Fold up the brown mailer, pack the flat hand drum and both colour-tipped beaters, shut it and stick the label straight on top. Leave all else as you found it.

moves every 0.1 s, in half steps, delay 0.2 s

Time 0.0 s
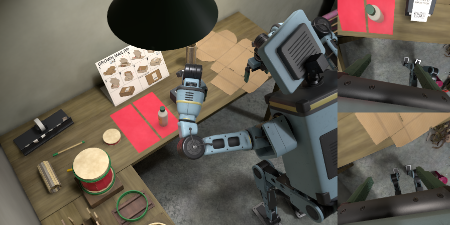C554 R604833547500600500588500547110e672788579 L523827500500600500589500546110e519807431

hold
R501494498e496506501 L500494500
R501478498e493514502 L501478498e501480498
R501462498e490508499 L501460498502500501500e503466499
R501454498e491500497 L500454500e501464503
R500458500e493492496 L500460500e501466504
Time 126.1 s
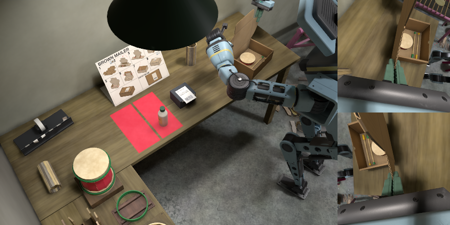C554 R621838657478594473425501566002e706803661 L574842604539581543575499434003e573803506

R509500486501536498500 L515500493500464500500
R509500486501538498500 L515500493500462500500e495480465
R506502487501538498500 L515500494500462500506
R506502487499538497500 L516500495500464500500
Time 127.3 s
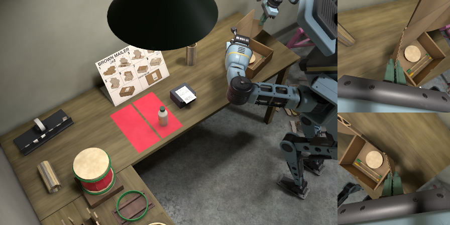C554 R625838650467594496491501600002e716802664 L583842601499581558600499504002e571793493

R500502483502538501500 L517502506499464502500e505484529
R500502483504536501500 L517502506501462503500e507482536
R500504481503536503500 L520504505503464503500
R500504481504536506500 L520504505505464504500
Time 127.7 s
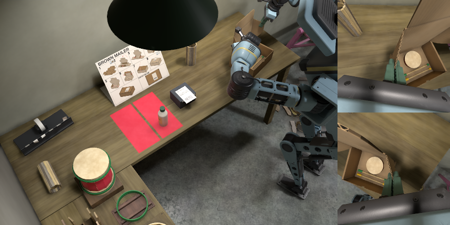C554 R625838647467594506519500598002e715801664 L587842601482581556595499531002e572790498

R501506479506536508500 L520506505506464506500
R501506479505534510500 L520508505508466507500
R503508480507532511500e487496495 L520508503510466508500
R503508480508532513500 L522510503512468508500
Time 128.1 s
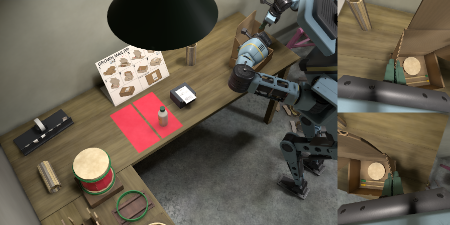C554 R625838643466592518545499589002e712800663 L591842602464578552582501557002e574788507

R505512479509530518500 L523514501515470512500
R508516477512526521500 L522516499518474515500
R510520478515518524500 L519520494521480518500e514518541
R513522481519510525500 L517524493521488520500e513522536
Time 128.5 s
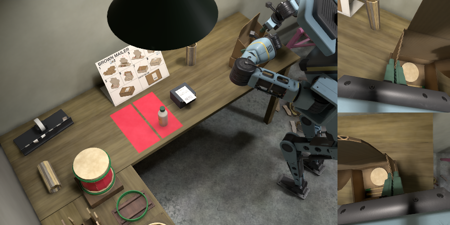C554 R626840638462587533566500575002e709801662 L595844602446569548566500575002e577791517

R516526484521504524500 L516526491521496524500e512530532
R517528487523496525500 L513528487520504528500e512526527
R518528491526490522500 L511528487517510529500
R517526493526488517500 L509524486514510528500
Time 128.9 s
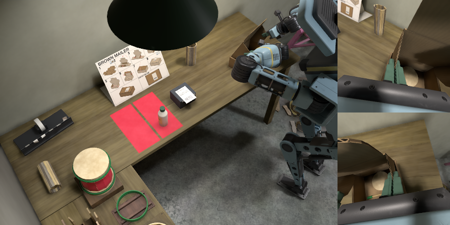C554 R629845634450572548572504569002e709805662 L599849600431550553559496581002e580796525

R510516495516492510500 L505514491507508517500
hold
hold
L499500502
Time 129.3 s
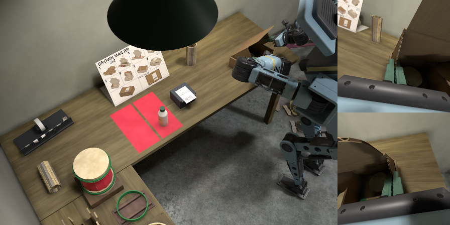C554 R632849632438556555567501574002e712811663 L601853598428531562565499576002e582800529

R500502500500500500514
hold
hold
hold
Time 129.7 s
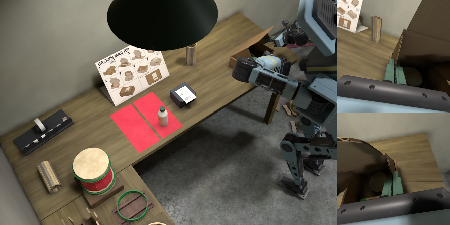C554 R632849632438556555567501574006e712811663 L601853598428531562565499576002e582800529

R501498498499500497500
R511488491489500488500e500480500
R524478481480500478500e503466503
R529474476477500475500e505466504
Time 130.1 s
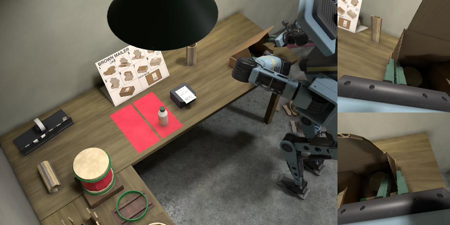C554 R632850632438557555567501574016e711811663 L601853598428531562565499576002e582800529

R529476478474500476528e509472503
R523482489470500483500
R520488498467502493500
R518492504465504498500
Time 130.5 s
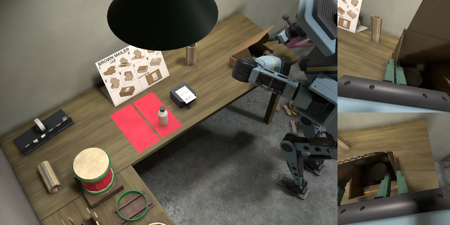C554 R638844627449574543567502574018e713804663 L601853598428531562565499576002e582800529

R516494508464504500500
R516494510463502502500
R513492511465504505500
R513492511465504503500
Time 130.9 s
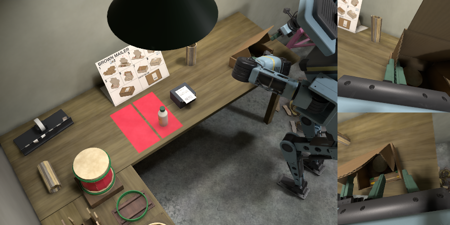C554 R642842627452585523569519570044e724805666 L601853598428531562565499576002e582800529

R514492509463504502500
R514492509463504504500e558502499
R512492508465502503500
R510490508465502503500
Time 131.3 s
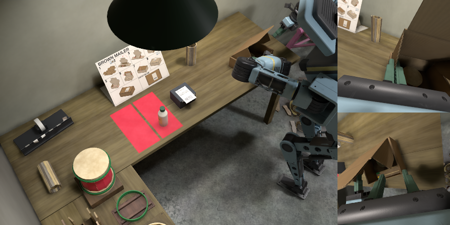C554 R645840630450587501570539560044e737807667 L601853598428531562565499576002e582800529

R508490507463504502500
R508490507463504502500
R507490504463504504500
R503488503463504504500
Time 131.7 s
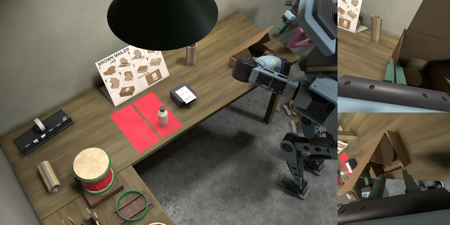C554 R647838631448583479570556545044e747808666 L601853598428531562565499576002e582800529

R501488504465504503500
R499488504465502503500
R497486501465502503500
R496488501465504503500
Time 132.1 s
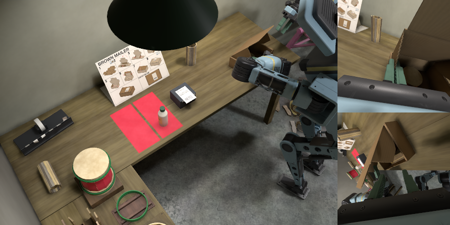C554 R648836632445572459569567526044e753810665 L601853598428531562565499576002e582800529

R494486500463504502500
R491486501463504504500e501510498
R487486500465504505500
R487486500465504503500
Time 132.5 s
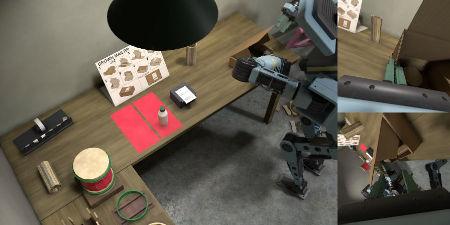C554 R648833633442558443568573504044e755813664 L601853598428531562565499576002e582800529

R486486497463502502500
R485484499463504504500
R485484499463504502500
R487484500465504503500
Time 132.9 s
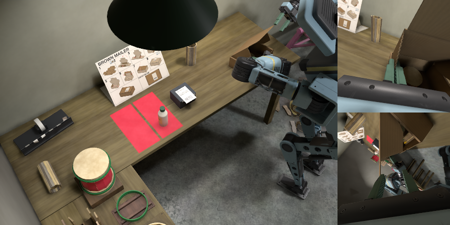C554 R645829633439538431566573482044e754817664 L601853598428531562565499576002e582800529

R487484500465504503500
R485484501463504504500e490540492
R482486498465502503484e487548489
R470490477476502502500e472550488
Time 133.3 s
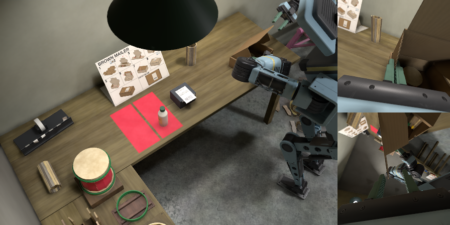C554 R642826633436517425563567461044e752822663 L601853598428531562565499576002e582800529

R458492456485502501500e464550488
R459498452e460544488
R467500461e465532490
R480500478
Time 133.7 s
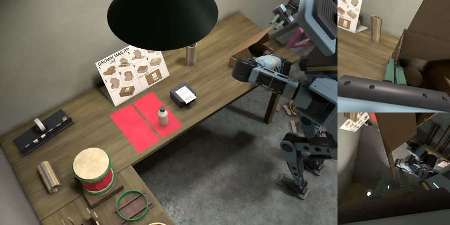C554 R635823628434501425561559447028e746833660 L601853598428531562565499576002e582800529

R494498494
hold
R500500500500500500472
hold
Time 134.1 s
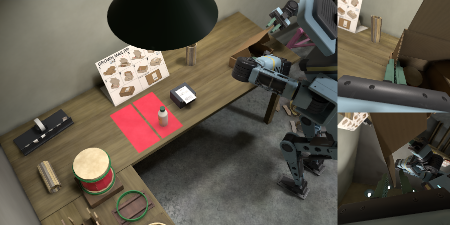C554 R631823623434500425561559447028e741837659 L601853598428531562565499576002e582800529

hold
hold
hold
hold
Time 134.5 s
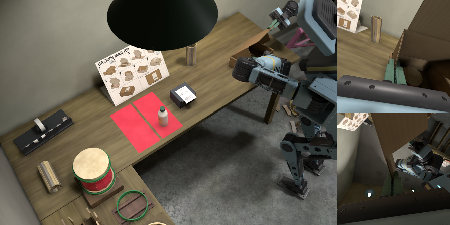C554 R630823623434500425561559447002e741837659 L601853598428531562565499576002e582800529

R505506498511500512500
R508512494519500524500
R508514494524500529500
R508514494524500529500
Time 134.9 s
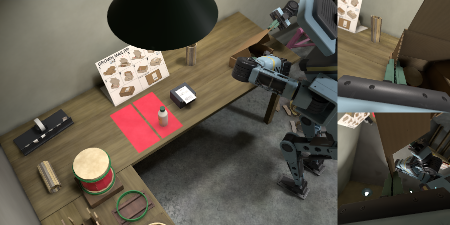C554 R631823622434500425557565450002e742838659 L601853598428531562565499576002e582800529

R508514496524500529500
R506516496526500530500
R506516496526500530500
R506516496526500530500
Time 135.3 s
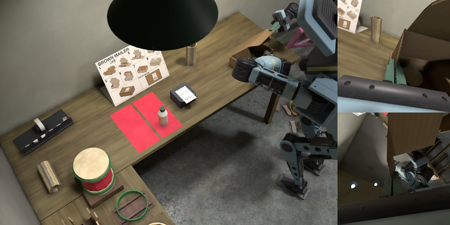C554 R633826621434500425541584464002e743842657 L601853598428530562565500576002e582800529

R503518497526500530500e505516491
R503518499525500532500e503516491
R503518499526500530500
R503518499526502530500
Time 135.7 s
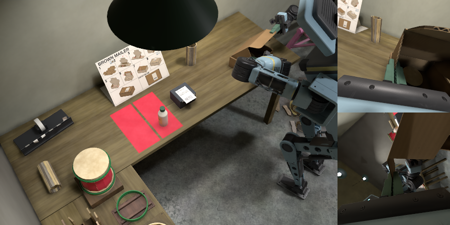C554 R634829620434500424521596482002e744846655 L601854598428530562565500576002e582800529

R500518500526502530500
R499516502526500530500
R497516501524500529500
R497516501525502532500
